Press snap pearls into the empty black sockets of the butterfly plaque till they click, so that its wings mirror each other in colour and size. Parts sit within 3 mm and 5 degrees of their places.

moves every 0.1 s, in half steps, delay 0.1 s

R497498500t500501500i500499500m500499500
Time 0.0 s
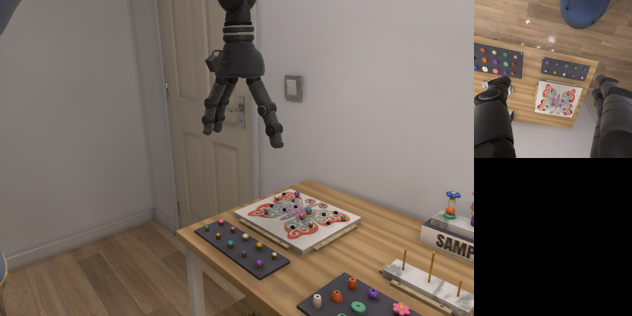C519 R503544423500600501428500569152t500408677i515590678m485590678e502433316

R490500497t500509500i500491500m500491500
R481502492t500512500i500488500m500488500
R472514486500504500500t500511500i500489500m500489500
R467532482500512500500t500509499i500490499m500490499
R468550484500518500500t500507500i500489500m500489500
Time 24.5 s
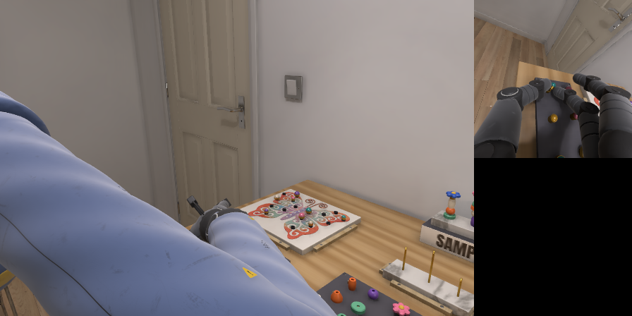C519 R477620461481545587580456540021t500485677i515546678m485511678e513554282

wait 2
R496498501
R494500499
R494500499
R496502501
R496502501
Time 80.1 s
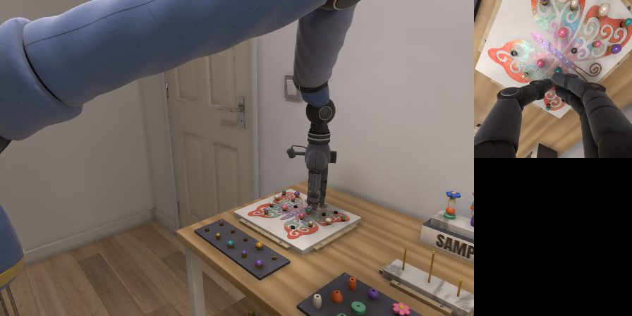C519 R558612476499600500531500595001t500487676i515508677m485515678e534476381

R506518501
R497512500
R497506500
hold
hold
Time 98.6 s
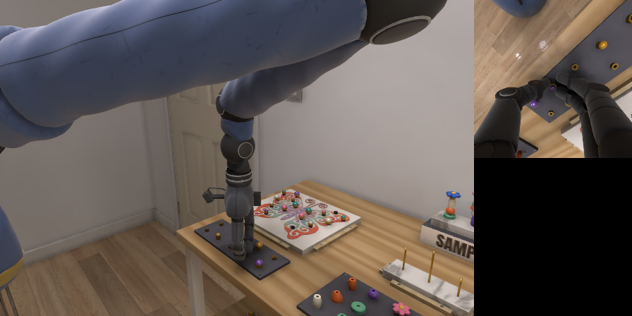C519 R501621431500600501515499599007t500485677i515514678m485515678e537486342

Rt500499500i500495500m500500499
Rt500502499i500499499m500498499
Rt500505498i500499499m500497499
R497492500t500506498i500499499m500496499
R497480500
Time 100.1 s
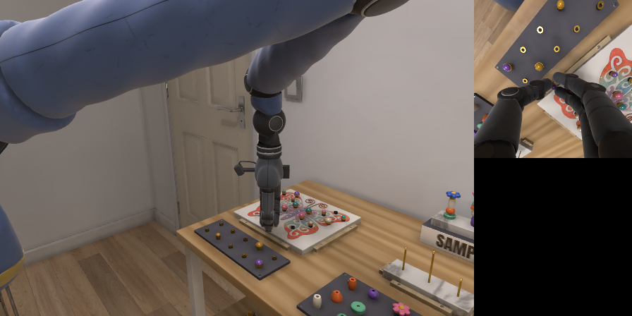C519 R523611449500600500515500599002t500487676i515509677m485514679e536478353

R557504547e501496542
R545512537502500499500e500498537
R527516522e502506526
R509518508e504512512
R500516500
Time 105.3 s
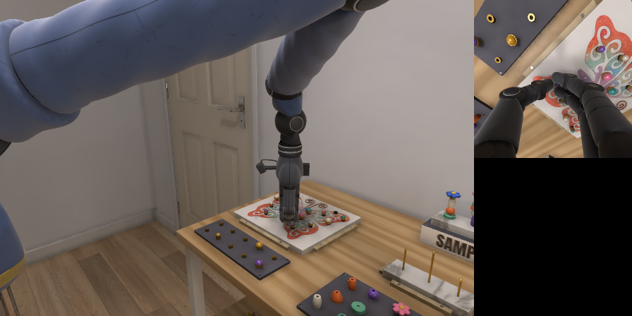C519 R533612455500600501515499599000t500489676i515507677m485512678e536477357

R452494429t500490500i500513501m500510500e505538426
R451498431t500492500m500507501e504544425
R451498431t500496500
R450498430
R449500428i500501500
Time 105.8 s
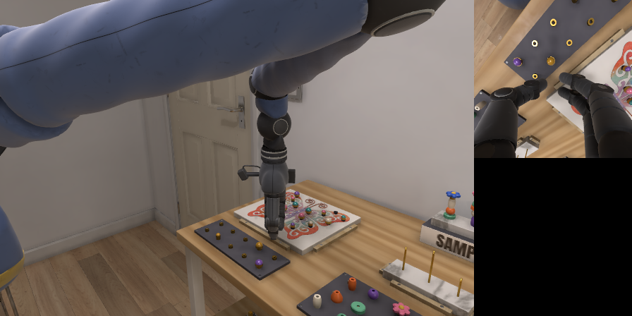C519 R521611437501600502515498599021t500478676i515521678m485521678e536485337

R453504430
R463512443e495552444
R471520457e495528464
R480522477e498504484
R491516492e500498500
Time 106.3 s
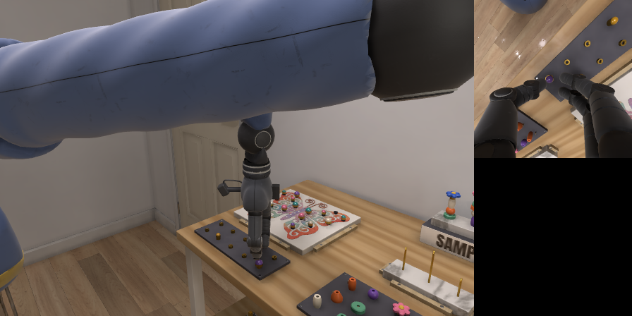C519 R510614420500600501515499599022t500477677i515521678m485521678e535497320

R498508497e500498497
hold
hold
hold
R497512500e501494502
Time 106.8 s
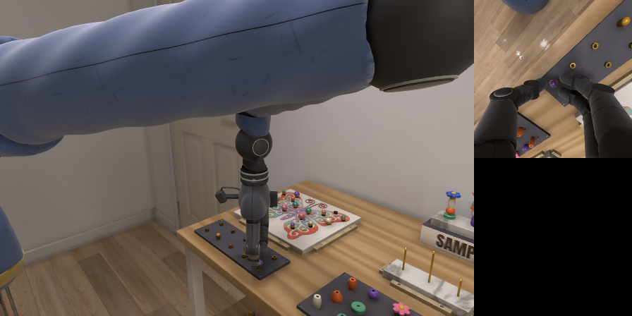C519 R509616420500600501515499599022t500477677i515521678m485521678e534496321

R497524500e501478514
R498522501e502484509
R497512500e500502497
R497504500
hold
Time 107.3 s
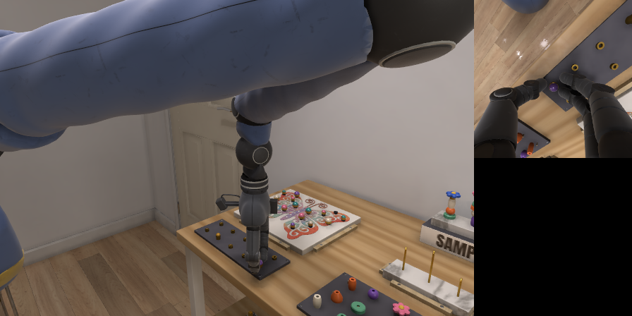C519 R509621420500600500515500599022t500477677i515522678m485521678e535491325

hold
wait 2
Rt500505500i500496500m500494500
hold
Rt500505500i500496500m500494500
Rt500505500i500495500m500499499
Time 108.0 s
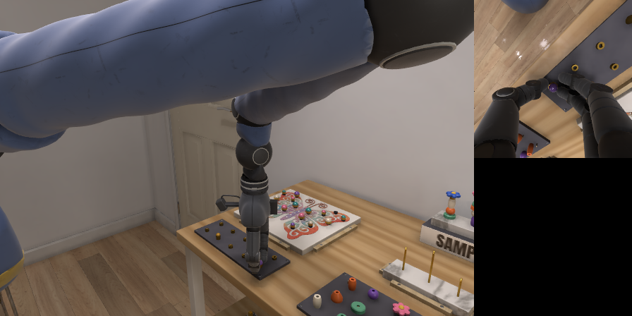C519 R509621420500600501515499599014t500481677i515518678m485518679e535491325

Rt500505500
Rt500499500i500496500m500500499
Rt500499500i500495500
Rm500499500
Ri500495500
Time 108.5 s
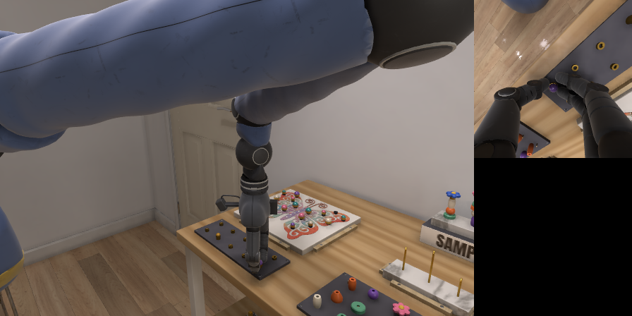C519 R509621420500600501515499599011t500482677i515513678m485519678e535491325

Ri500495500
Rt500502499i500500499m500498499
Rt500505498i500499499m500496499
R497492500
R497480500m500496499
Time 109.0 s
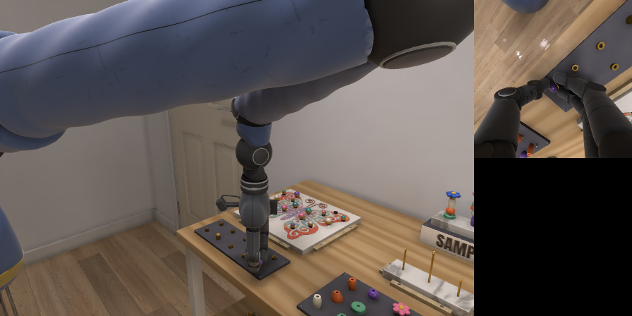C519 R509621420500600501515499599008t500483676i515509677m485518678e535491325

R502464503
R511452512m500495498
R526454528i500499500
R545464547
R561478562
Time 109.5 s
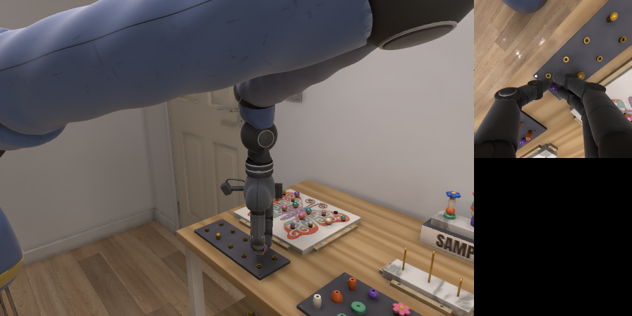C519 R515611426500600501515499599007t500484676i515508677m485518678e534484328

R571490572
R575496574
R575496574
R575496574
R576496575
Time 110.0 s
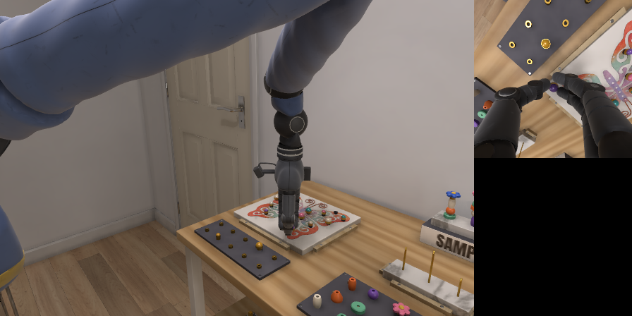C519 R535610445500600500515500599006t500484676i515508677m485518678e534472349

R575498574
R575496574
R577496573
R575496574
R573498571
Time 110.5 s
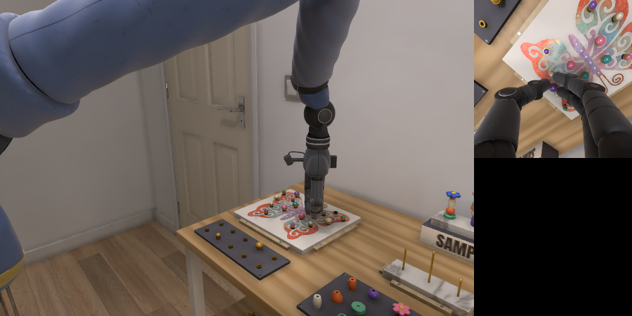C519 R554610463500600500515500599006t500484676i515508677m485518678e533469367

R566500565
R555504554
R541510539
R524516522
R509518508
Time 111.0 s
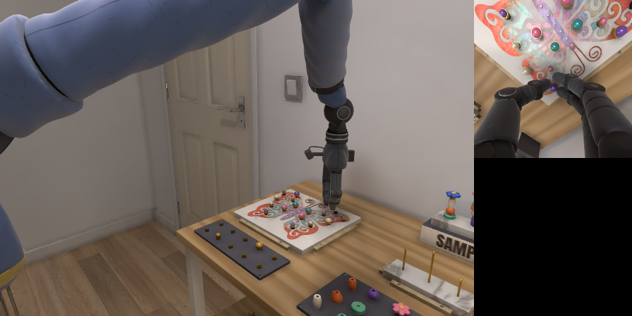C519 R569613478500600500515500599006t500484676i515508677m485518678e531472388

R498514501
R496508498
R497502500
hold
hold
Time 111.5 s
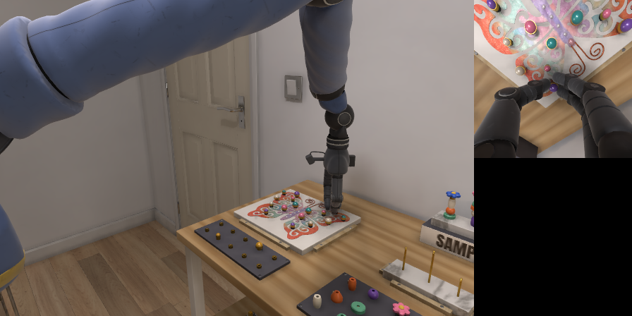C519 R570616478500600500515499599006t500484676i515508677m485518678e532473389

hold
R498498497
R498502497
R498504497
R497502500
R497500500
R497500500
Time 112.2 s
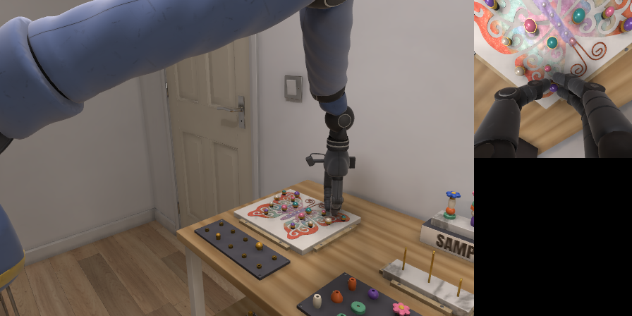C519 R570617478500600501515499599006t500484676i515508677m485518678e532474389

hold
hold
hold
R496498498t500501500m500498499
Rt500499500m500499500
R497496500t500498500i500502500m500501500
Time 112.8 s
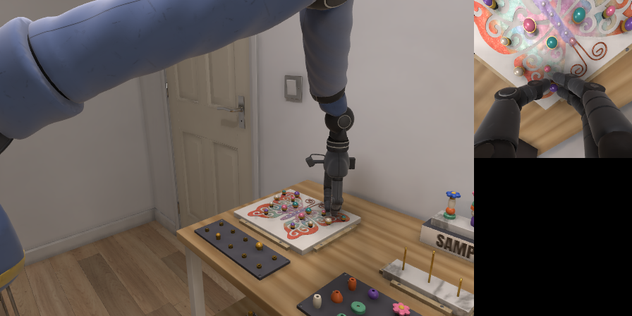C519 R570618478500600501515499599007t500484676i515508677m485518678e532474389

R497494500501498502500t500497500i500503500m500503500
R497490500t500496500i500505500m500504500
R499486498500500500500
Ri500508501m500501500
Ri500508501m500498500
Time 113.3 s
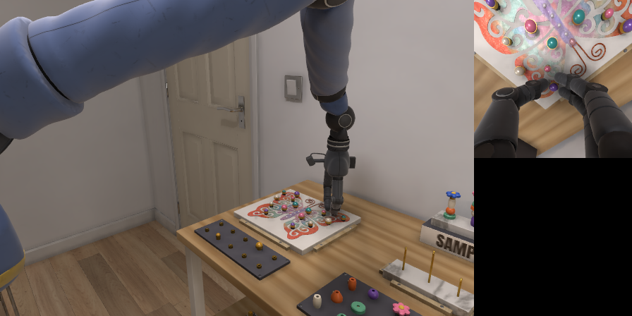C519 R570617478500600501514499599015t500480676i515512677m485522678e532474388

hold
Rt500499500
Rt500503500i500496500m500496500
Rt500504500m500495500
R497494500i500495500m500495500
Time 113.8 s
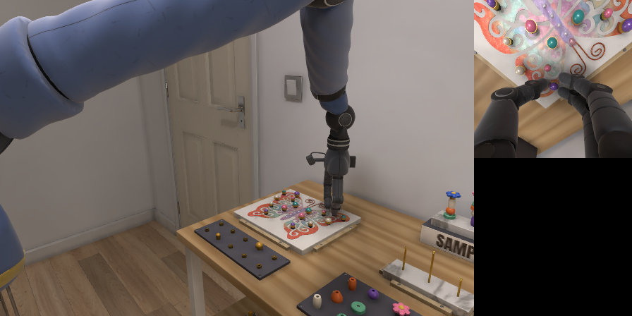C519 R570617478500600501514499599016t500480676i515518678m485519678e532473389

Rt500504501i500496500m500494500
Rt500499500i500499500m500499499
Rt500502499i500498499m500497498
Rt500503498i500498499m500497498
R497502500t500505499i500497499m500495499
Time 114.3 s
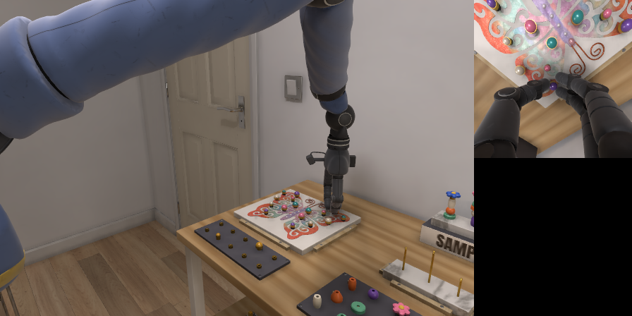C519 R570616478500600501514499599007t500484676i515513677m485515677e532473389

R497508500t500503499
R497512500
R498516497
hold
hold
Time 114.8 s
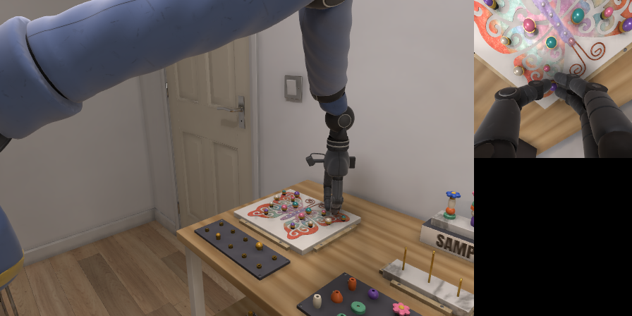C519 R570617478500600501514499599004t500486675i515511677m485514677e532474389

hold
R498494497t500501500m500498500
R498476497t500501500m500500501
R496452498t500499500i500502500m500501500
R494428499t500497500i500503500m500503499
R493420498t500488501i500514501m500511500e494474485
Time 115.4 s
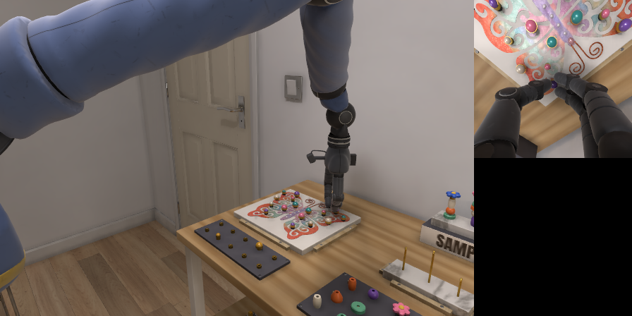C519 R570611478500600501514499599005t500486675i515511677m485515678e531470386

R493422498t500481501i500520501m500517500
R495428496t500484501i500518501m500515501
R490430497
R480434493i500505500
R469442486t500498500m500502500
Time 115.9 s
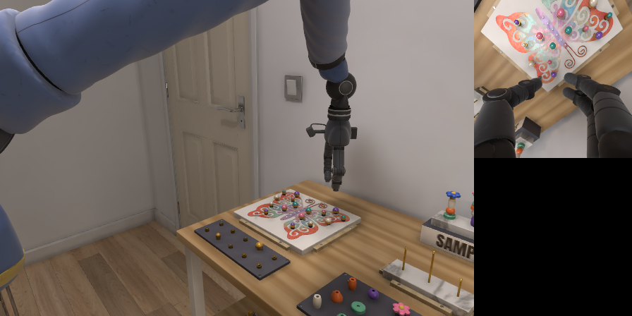C519 R568592477500600501514499599042t500467676i515531678m485531678e528461381

R463462480
R461484481
R469496486
R480498490
R489498496
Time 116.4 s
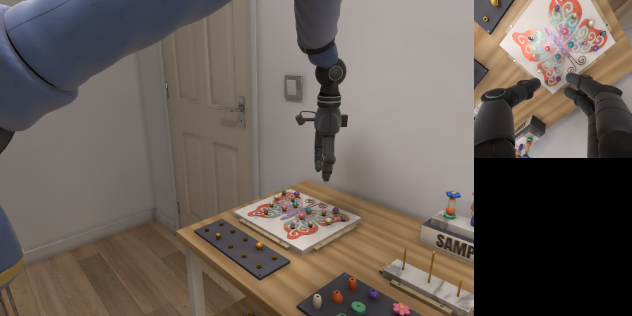C519 R561586474500600501514499599045t500465676i515533678m485533678e528458375

hold
R497496500
hold
hold
hold
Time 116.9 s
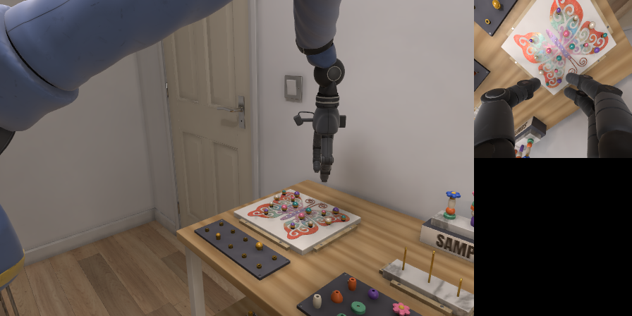C519 R560587473500600501514499599045t500465676i515533678m485533678e528458375

hold
hold
hold
hold
hold
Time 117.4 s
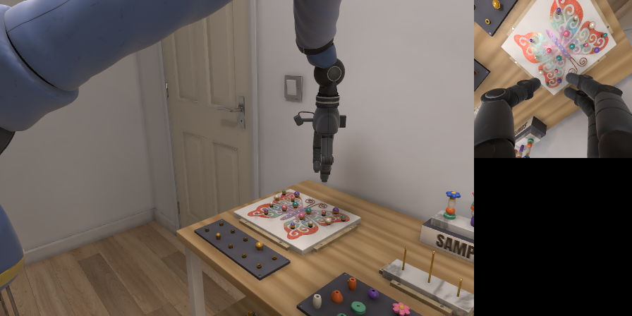C519 R560587473500600501514499599045t500465676i515533678m485533678e528458375

done
